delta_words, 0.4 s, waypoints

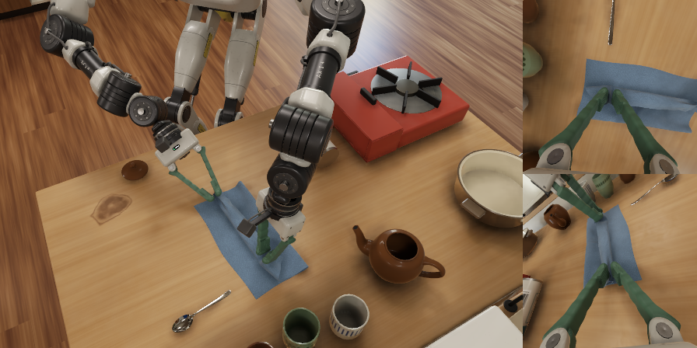R -116 803 592, 61 56 -57, -79 34 -51, 5. L 11 798 431, -17 98 -11, -56 0 83, 8. Camera 1559, 0 78 63, 100 0 0

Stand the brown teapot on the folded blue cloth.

R left 2 up 6 away 4 tipaway 0 open 35 L right 1 up 6 away 1 tipaway 0 open 30
